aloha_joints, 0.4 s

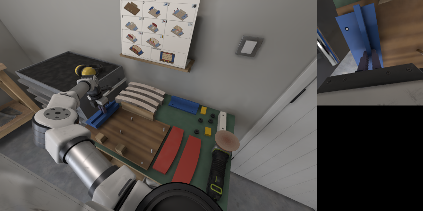R joints -82 99 117 57 67 73 -145, 610 555 80, 1 1 -100, -9 -100 -1, 11. Torso joints 668. Base. Head 22 45. Camera 246 31 662, 66 27 -71, 37 -93 0
[-1.425, 1.734, 2.034, 0.993, 1.168, 1.277, -2.522, 0.10, 0.668, 0.000, 0.000, 0.000, 0.384, 0.784]

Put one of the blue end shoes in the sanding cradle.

[-1.424, 1.721, 2.040, 0.990, 1.175, 1.264, -2.522, 0.00, 0.668, 0.000, 0.000, 0.000, 0.382, 0.784]
